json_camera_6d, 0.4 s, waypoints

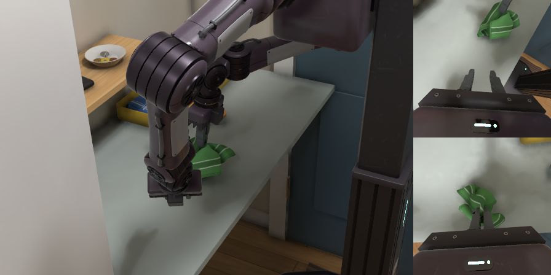R -12 7 1593, -9 78 61, 48 -50 72, 6. L -65 127 1394, 2 31 95, 100 -4 0, 36. Base. Camera 995, -3 -83 -55
{"right": {"position": [-0.012, 0.007, 1.593], "rotation": [-0.871, -0.362, 0.333, 0.483, -0.505, 0.715], "gripper": 0.006}, "left": {"position": [-0.065, 0.127, 1.394], "rotation": [-0.040, -0.948, 0.314, 0.999, -0.044, -0.003], "gripper": 0.036}, "base": [0.000, 0.000, 0.000]}

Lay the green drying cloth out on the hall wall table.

{"right": {"position": [-0.004, 0.046, 1.615], "rotation": [-0.872, -0.356, 0.336, 0.482, -0.500, 0.720], "gripper": 0.006}, "left": {"position": [-0.065, 0.127, 1.394], "rotation": [-0.041, -0.948, 0.314, 0.999, -0.044, -0.003], "gripper": 0.036}, "base": [0.000, 0.000, 0.000]}
